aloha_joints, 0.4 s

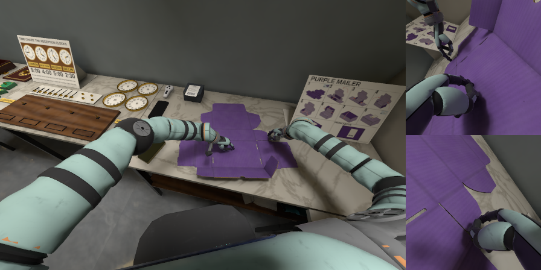R joints 12 64 -21 92 68 -66 48, 431 -458 16, -19 3 -98, 97 -18 -19, 0, tips 27 65 80, 17 95 101, 5 34 54. L joints 89 -4 -120 49 -24 19 113, 438 -185 6, 2 -6 -100, -9 99 -6, 0, tips 28 -65 79, 23 -93 102, 5 -34 54. Torso joints 294. Base. Head -10 49. Camera 100 -12 615, 59 -11 -80, -17 -99 1
[1.546, -0.068, -2.092, 0.847, -0.418, 0.338, 1.971, 0.00, 0.028, -0.065, 0.079, 0.023, -0.093, 0.102, 0.005, -0.034, 0.054, 0.203, 1.116, -0.368, 1.605, 1.183, -1.146, 0.837, 0.00, 0.027, 0.065, 0.080, 0.017, 0.095, 0.101, 0.005, 0.034, 0.054, 0.294, 0.000, 0.000, 0.000, -0.171, 0.858]

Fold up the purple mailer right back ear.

[1.547, -0.126, -2.157, 0.775, -0.423, 0.382, 2.003, 0.00, 0.028, -0.065, 0.079, 0.023, -0.082, 0.105, 0.004, -0.034, 0.054, 0.194, 0.939, -0.116, 1.055, 2.128, -1.189, 0.019, 0.00, 0.028, 0.066, 0.080, 0.031, 0.091, 0.102, 0.005, 0.034, 0.054, 0.294, 0.000, 0.000, 0.000, -0.171, 0.858]
